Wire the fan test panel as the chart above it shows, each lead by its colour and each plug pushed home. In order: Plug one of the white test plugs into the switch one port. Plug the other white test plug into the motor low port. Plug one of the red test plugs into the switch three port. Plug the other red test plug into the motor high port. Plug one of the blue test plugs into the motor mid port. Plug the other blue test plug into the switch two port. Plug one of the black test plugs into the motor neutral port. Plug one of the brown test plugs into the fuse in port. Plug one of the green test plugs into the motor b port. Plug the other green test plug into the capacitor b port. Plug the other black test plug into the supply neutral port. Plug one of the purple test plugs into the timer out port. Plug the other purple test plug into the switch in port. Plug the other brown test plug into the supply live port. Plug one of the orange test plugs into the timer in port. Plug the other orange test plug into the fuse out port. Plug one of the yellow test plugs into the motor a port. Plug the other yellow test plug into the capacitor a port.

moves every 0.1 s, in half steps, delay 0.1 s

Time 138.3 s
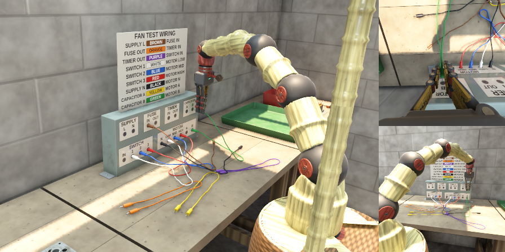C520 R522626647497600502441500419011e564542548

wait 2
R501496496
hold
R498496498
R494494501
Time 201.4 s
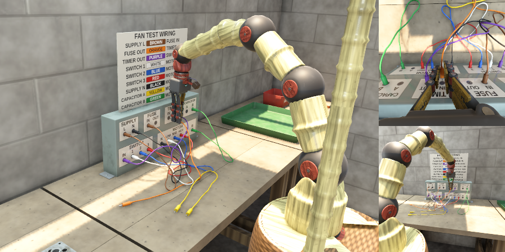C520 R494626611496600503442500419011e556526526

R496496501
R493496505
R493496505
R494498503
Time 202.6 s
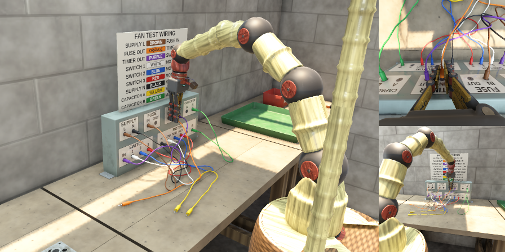C520 R492627613494600505442501419011e554527527

R485490509
R483490509503498504500
R482490511
R480490512
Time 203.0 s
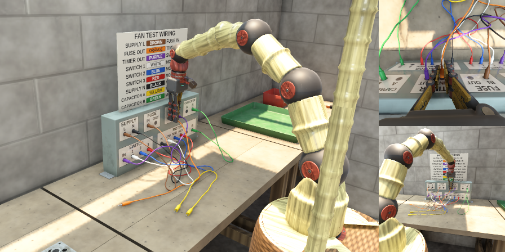C520 R491626614495600504442500418011e553529528

hold
R487490506
R492492503
R496492501
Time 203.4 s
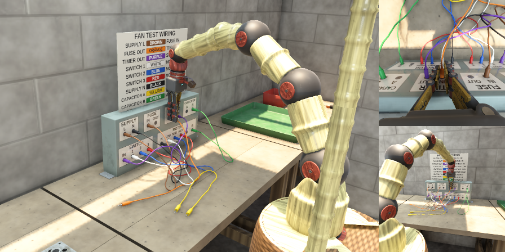C520 R490626614496600503442500418011e552530529

hold
R496492499
hold
hold
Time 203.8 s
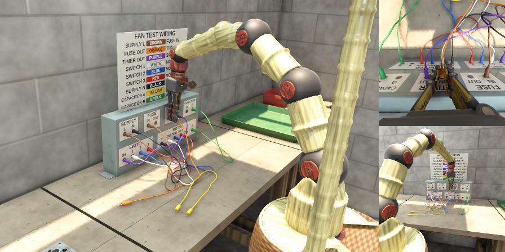C520 R490626614495600504442500418011e553529528

R496492501503500504523
hold
hold
hold
hold
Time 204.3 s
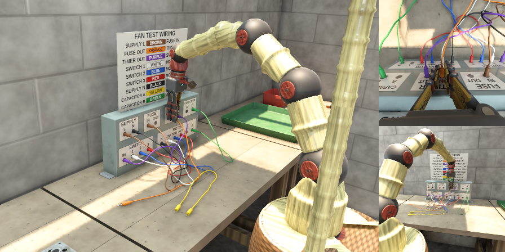C520 R490626614494600505442501419013e553529528

hold
R503496495
hold
R503488495
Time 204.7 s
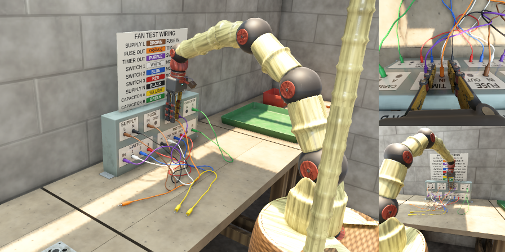C520 R490626614493600506442501418034e554528528

R505468493
R510444490500496500500
R518426485500492500500
R514422467500484500500
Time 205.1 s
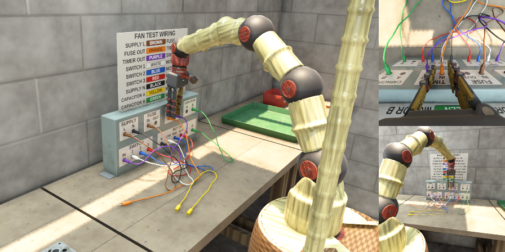C520 R491619613493600505444500417034e555526526

R503430438500476500500
R485456409500470498500
R469490388500468498500
R460518379498466498500
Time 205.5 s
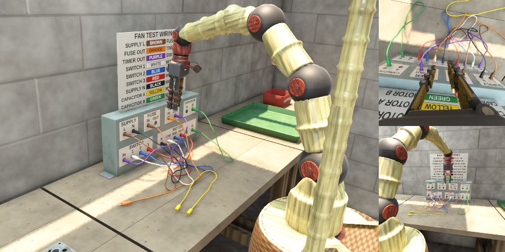C520 R491608600492600504459501409034e559518517

R456528380498464498500
R456528382498464498500
R456528382498466498500
R458528382498466500500
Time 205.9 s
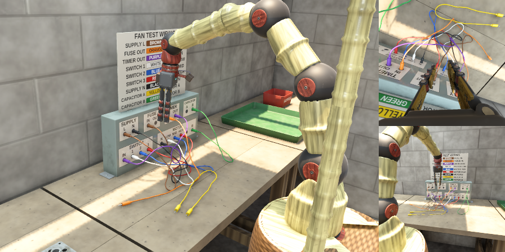C520 R481614576493600502483501402034e559513505

R458528382498466500500
R458526382500466500500
R458526382500466500500
R458528382498464498500
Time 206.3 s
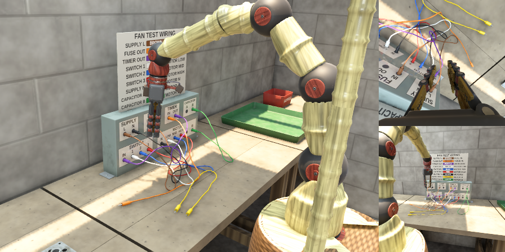C520 R472620551493600501507501400034e557511495

R458530384498466498500
R457530386498466500500
R459536386498466500500
R465548397498466500500
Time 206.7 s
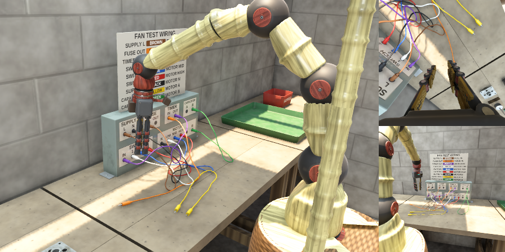C520 R463627527495600499531501405034e553511488

R473566418498468500500
R482576444498472500500
R491578471498478500500
R496566491498486502500
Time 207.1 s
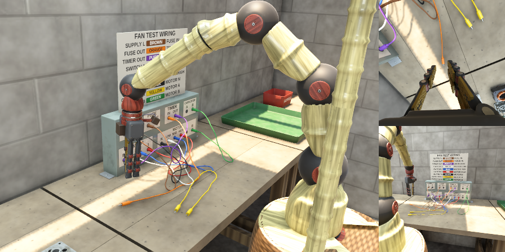C520 R457641512496600498551500414034e546515484

R504552497498492502500
R504530501500496502500
R504512501
R502500500
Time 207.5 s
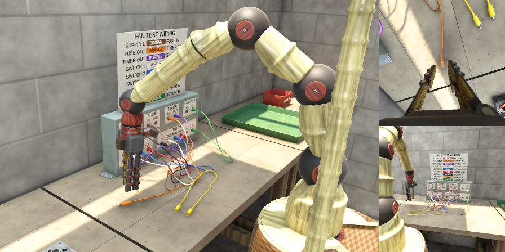C520 R457651511495600497555500417034e541519485

hold
hold
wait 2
R505496503
hold
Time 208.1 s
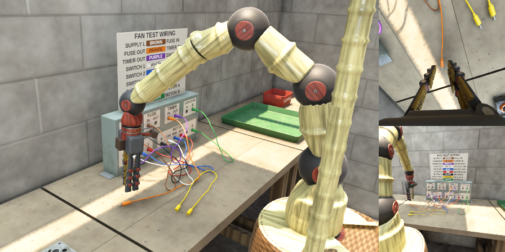C520 R457651511495600497555501417034e541520485

R505496503
hold
hold
R504512499500500500492
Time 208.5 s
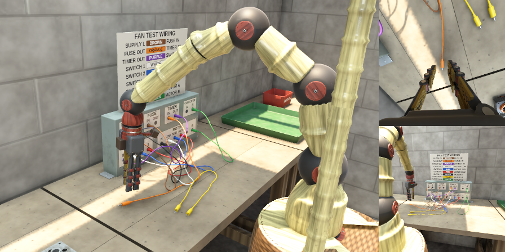C520 R457651511495600497555500417034e541519485

R504530499
R504546499
R504550501500502500500
R504546501
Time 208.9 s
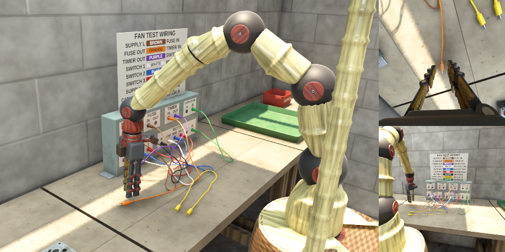C520 R457658511496600497555500417031e539522486

R506542501
R504530499
R504520499
R502508500
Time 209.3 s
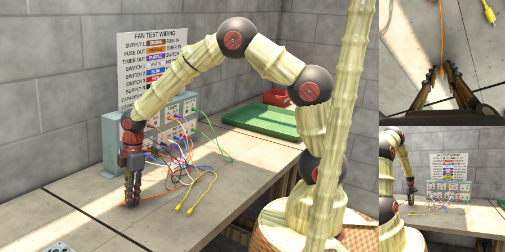C520 R458666511496600497554500416026e535526488

hold
hold
R504502501500500500474
hold
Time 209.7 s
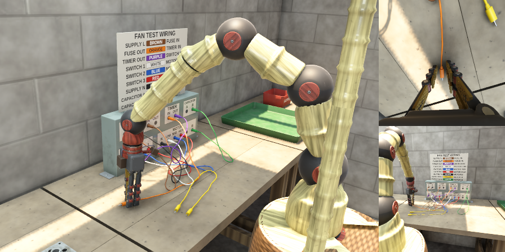C520 R458667511496600497554500416026e534526488

hold
hold
R502502502500500502500
hold
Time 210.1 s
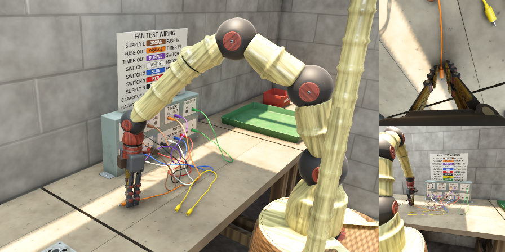C520 R458667511496600497554500416016e534526488

hold
hold
hold
hold
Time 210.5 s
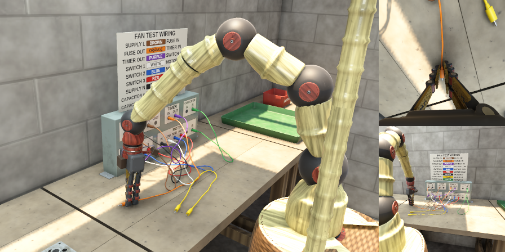C520 R458667511496600497554500416011e534527488

R510492500
R523476502
R537454501
R549434503
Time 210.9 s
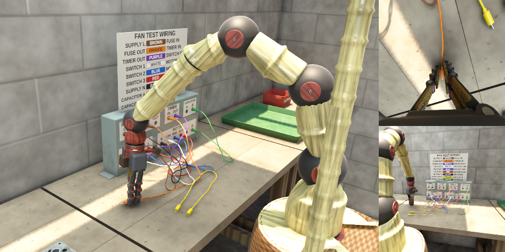C520 R460665512495600497554501416011e536525487

R565422509500506500500
R574414517500516498500
R584412525500524498500
R590414536500530498500
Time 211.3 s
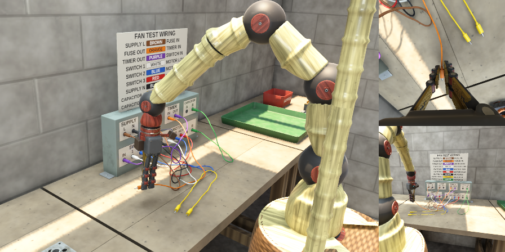C520 R473649514494600498548501413011e551515484

R594422548500532498500
R594428560500534498500
R594436568500536498500
R595440572500536498500
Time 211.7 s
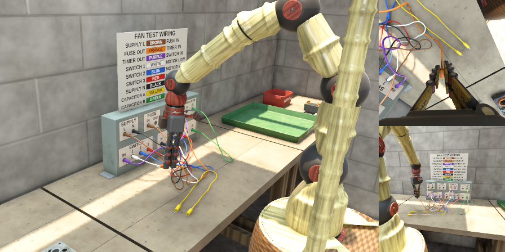C520 R492634524493600499528501404011e569506481

R595444574499536496500
R595444576499536496500
R593444576502534498500
R589444577502534498500
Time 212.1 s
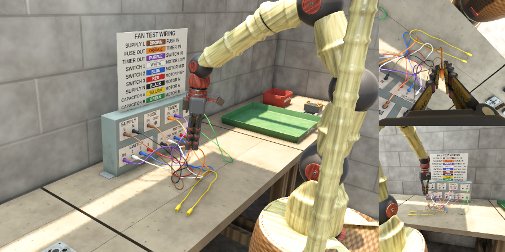C520 R511623539494600499503499400011e582503479

R552456582502536498500
R489478596502536498500
R440502605500536498500
R420514608500534498500
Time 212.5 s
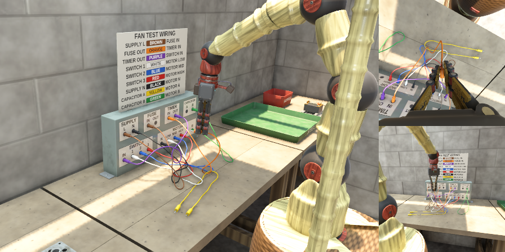C520 R516616556494600501479500402011e584502481

R421514604502534500500
R425512599502536502500
R425514593503534504500
R426520585503530504500
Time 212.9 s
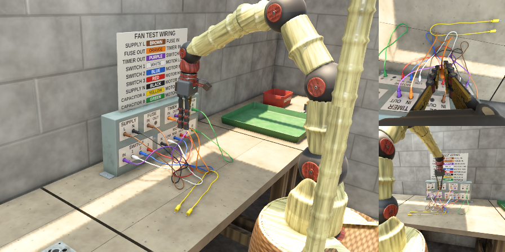C520 R500620577496600501455499410011e568509500

R429524570502524502500
R437522554502516502500
R450516540502508502500
R464510527
